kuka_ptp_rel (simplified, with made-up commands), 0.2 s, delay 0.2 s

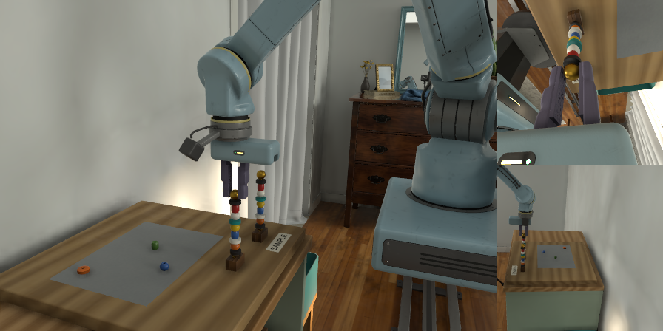R joints -76 42 -52 116 34 54 72, 410 283 923, 0 0 -100, 100 -2 0, 16. Torso joints 529. Base. Camera 135 881 1144, 36 -89 -26, -92 -38 1

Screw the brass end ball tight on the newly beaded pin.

PTP_REL {A1 -3.24, A2 3.98, A3 -6.04, A4 0.43, A5 2.75, A6 5.36, A7 18.45}
GRIP(6.6)
